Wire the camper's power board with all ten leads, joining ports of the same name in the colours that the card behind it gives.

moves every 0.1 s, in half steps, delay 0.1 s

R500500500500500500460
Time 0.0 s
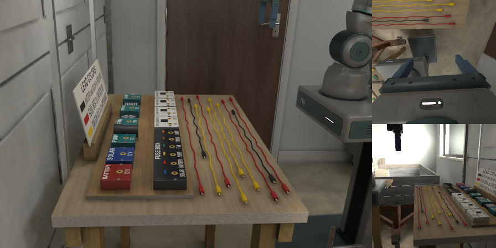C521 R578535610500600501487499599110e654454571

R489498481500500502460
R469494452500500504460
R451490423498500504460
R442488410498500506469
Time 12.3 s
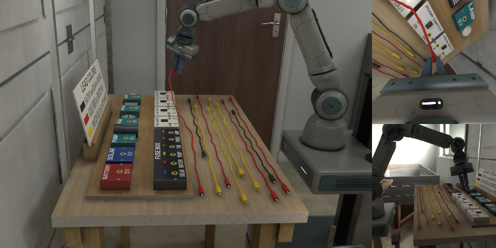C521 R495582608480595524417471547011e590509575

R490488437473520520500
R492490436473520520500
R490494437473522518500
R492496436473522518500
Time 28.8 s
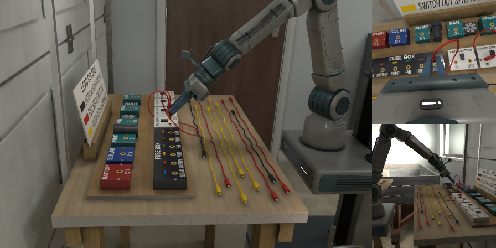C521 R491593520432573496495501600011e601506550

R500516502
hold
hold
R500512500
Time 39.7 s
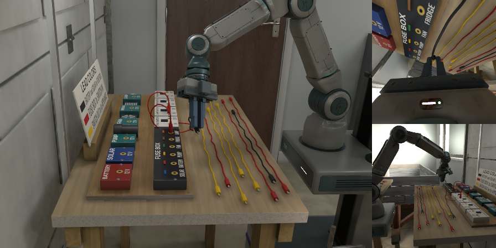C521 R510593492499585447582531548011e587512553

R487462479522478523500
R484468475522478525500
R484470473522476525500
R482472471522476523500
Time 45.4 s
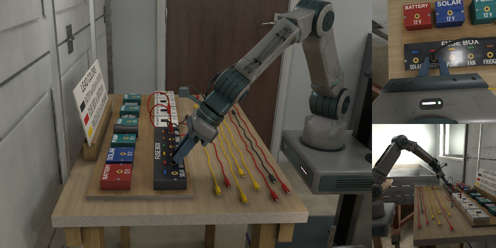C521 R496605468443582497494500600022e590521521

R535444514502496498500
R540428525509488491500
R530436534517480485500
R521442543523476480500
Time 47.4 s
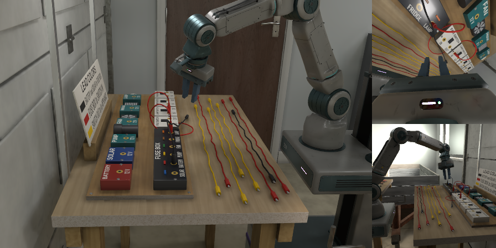C521 R505584530492592538417473548022e587513546

R497522574523476480500
R499530570523474478500
R500534568523474478500
R500540564523476480500
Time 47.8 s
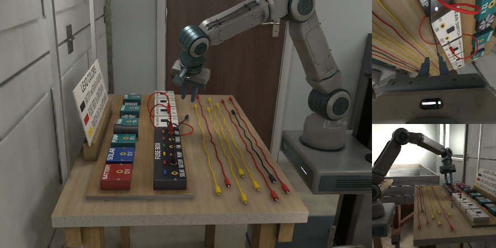C521 R505589545497586552406480528022e584514548

R500544562523476480500
R500548558523474480500
R502554556523476480500
R503556552521478483500
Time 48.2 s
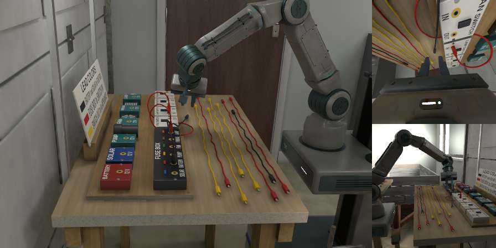C521 R505597557499577563401490510022e580516548

R501552546517482485500
R500532530509490491500
R501512510504496498500
hold
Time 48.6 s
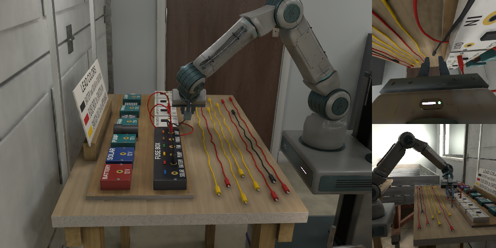C521 R505607566498569572400500497022e576519548

hold
hold
R500500500
R499506516
R497516546
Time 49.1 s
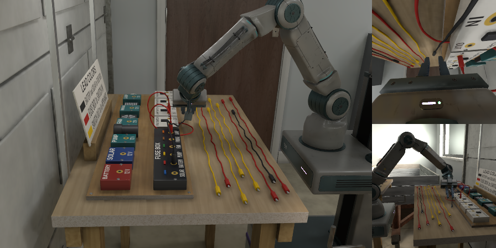C521 R505607566498569572400500497022e576519548

R496526562500502500500
R498532554
R500534534
R501530520498500502500
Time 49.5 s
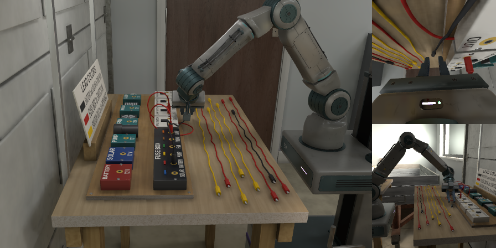C521 R505612576498569572400500498022e574520551

R501524510
R500514504500500500500
hold
hold
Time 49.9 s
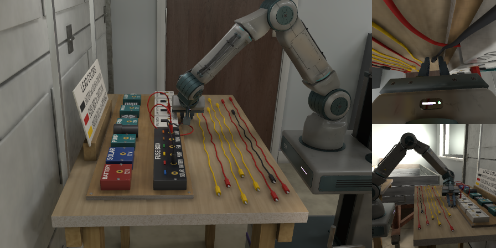C521 R505617579498569572400499498022e573521551

R500504500500500500478
hold
hold
hold
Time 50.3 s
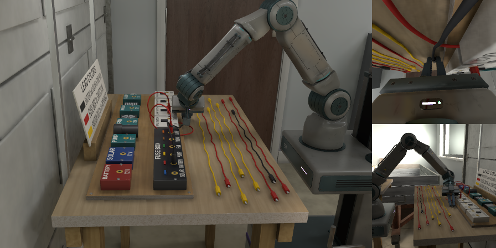C521 R505617579497569572400499498011e573521551

hold
hold
R497472492494504502500
R493440482489510509500
R486414467483516515500
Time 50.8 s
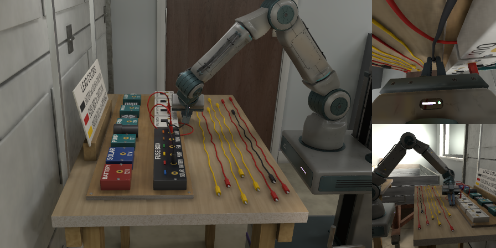C521 R504613578498571571400497500011e573521551

R481412451479520519500
R476414439477522520500
R474418436475522522500
R471430430475522522500
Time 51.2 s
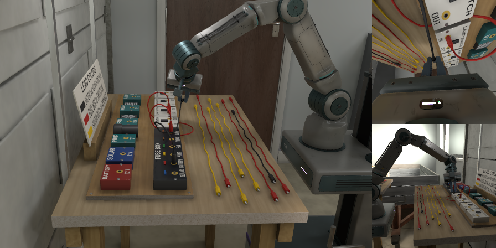C521 R500595567497580559402485515011e580515553

R469440422477522522500
R468452414477522522500
R468464410477522522500
R468476410475522522500
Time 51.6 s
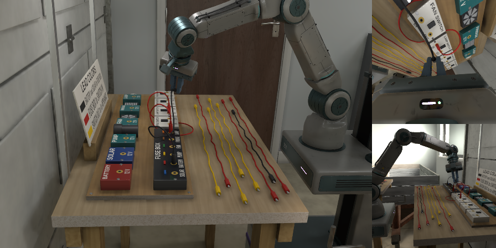C521 R494583551491588546410474534011e581515551

R466488406475522520500
R468494406475522522500
R468496406477520522500
R468494408477520522500
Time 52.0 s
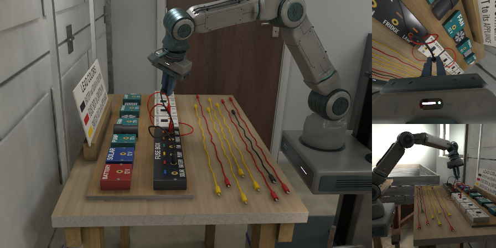C521 R487580531484593532421468553011e577519547

R468496406475522522500
R470496408475522522500
R470496408475522522500
R468496408475522522500
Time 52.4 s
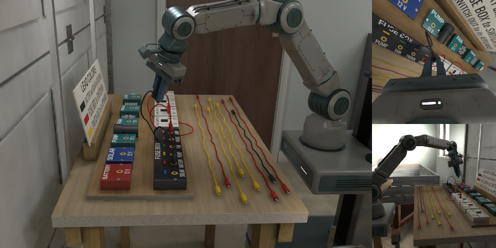C521 R480579512473594519436467569011e575522541

R470498408477522522500
R470496408477520522500
R470496408477520522500
R470496410475522522500
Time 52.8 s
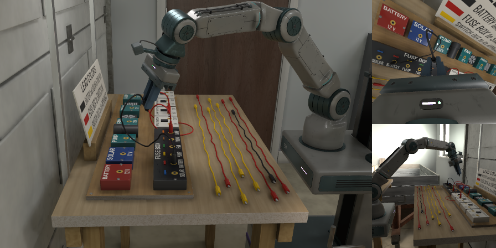C521 R474578492461592509453472583011e572527533

R472498408475522524500
R472498408475522524500
R472502410477522522500
R472512412477522522500
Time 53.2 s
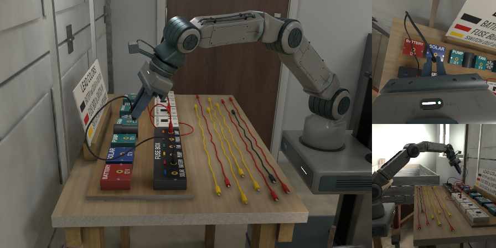C521 R468578473447585501471481594011e571534524

R474526415477522522500
R480550431475520524500
R485570451477520522500
R492580476483514515500
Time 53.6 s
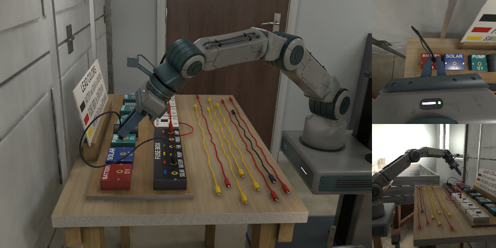C521 R463585457434575496488494599011e570543513

R498576494491508509500
R500546504
R502516502
hold
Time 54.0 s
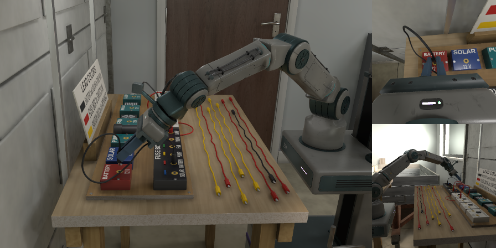C521 R462598455430571495493500600011e573544509

hold
R500498502
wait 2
R498498502
hold
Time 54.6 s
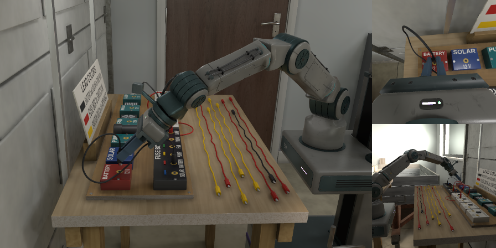C521 R462598455430571495493500600011e573544510

hold
hold
R500510500
R500522500
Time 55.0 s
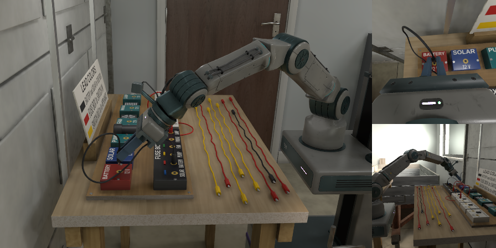C521 R462598455430571495493500600011e573544510

R500524500
R500518500
R500514500
R500516500
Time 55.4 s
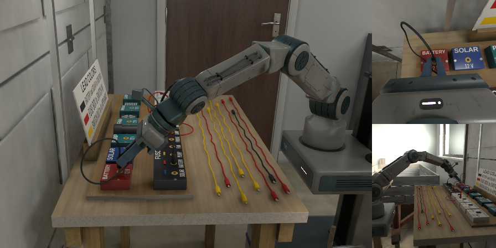C521 R462602455430571495493500600011e573545509

hold
hold
hold
R502516502
R502522502
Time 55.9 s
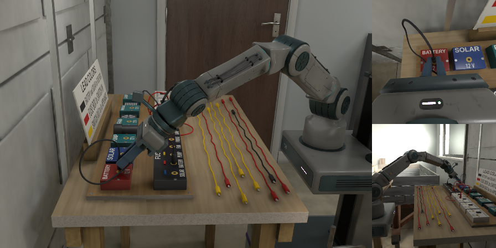C521 R462603455429571495493500600011e573545509

R500528502
R500534502
hold
R500530500
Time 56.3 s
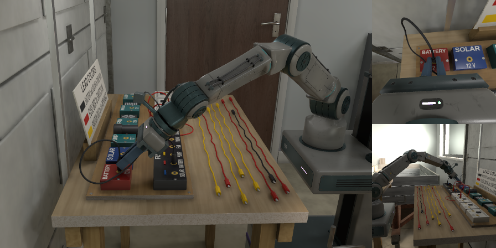C521 R462603455428570495493500600011e573545508

hold
hold
R502510502
R502500502
R502496502
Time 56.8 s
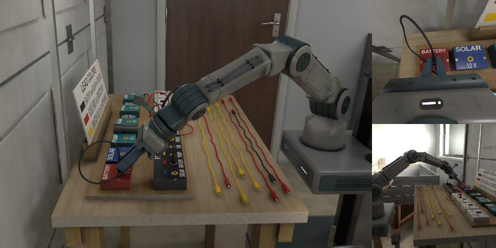C521 R462604455429570495493500600011e573546508

hold
hold
R502496502500500500511
hold
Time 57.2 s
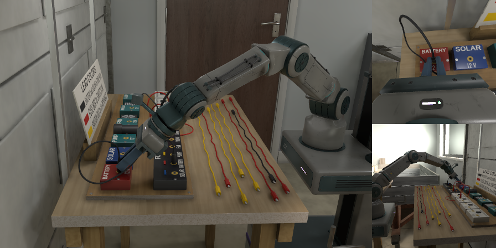C521 R462604455430571495493500600011e573546508

hold
hold
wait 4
R500502498
hold
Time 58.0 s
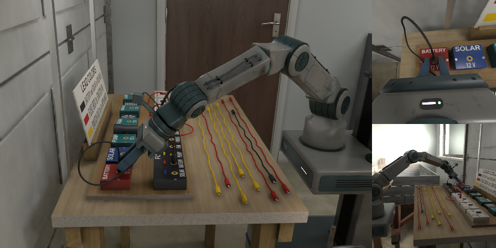C521 R462604455430571495493500600022e573546508

hold
hold
R524474502500502498500
R546450505498504496500
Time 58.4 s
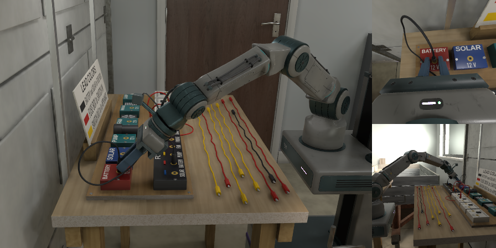C521 R462604455430571495493500600022e573546508

R552444505489510489500
R540462503483516479500
R530472504478520473500
R532468502476520473500
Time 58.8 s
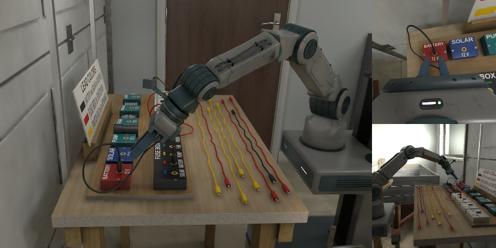C521 R471595456435576495500507600022e577537512

R532466504476522473500
R532470502478522473500
R532472504478520473500
R534470504476520473500
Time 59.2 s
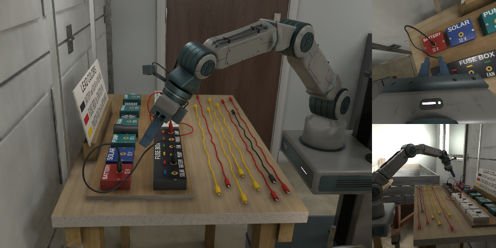C521 R478589456450586490518522596022e576535516

R536472506476520473500
R538478504478520473500
R542484505478520473500
R542488505478522473500
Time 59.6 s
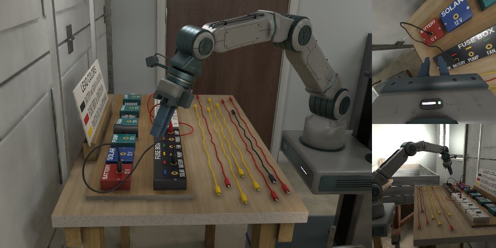C521 R485583457464591481537533587022e576531521

R545490507476522473500
R544496505476520471500
R545502507476520473500
R542508505478520473500
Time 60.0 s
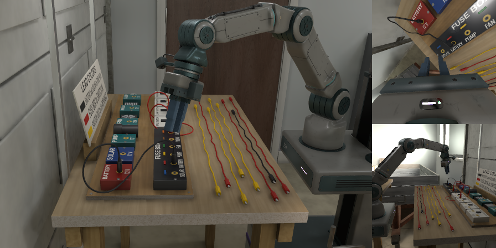C521 R495582458478593469556537574022e578525528

R543514507478522473500
R540516505476522473500
R538522506476520473500
R536524506478520473500
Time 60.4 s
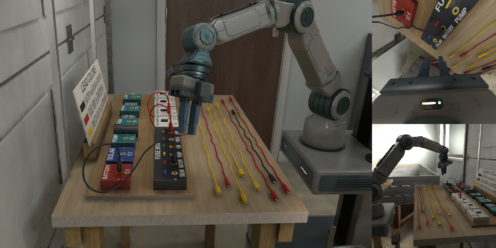C521 R502584459489590458571537560022e581520534

R532528506478520473500
R532530504476520473500
R530532504476520473500
R528532504478522473500
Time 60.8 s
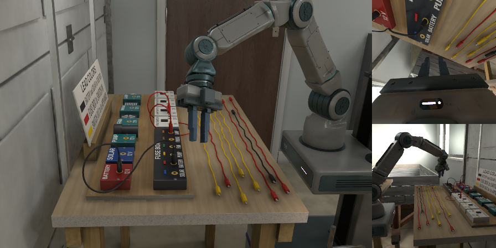C521 R511590460499582443587530540022e581518540

R526534504478522473500
R524536504476520473500
R522538505476520473500
R522538505478520475500e474508534
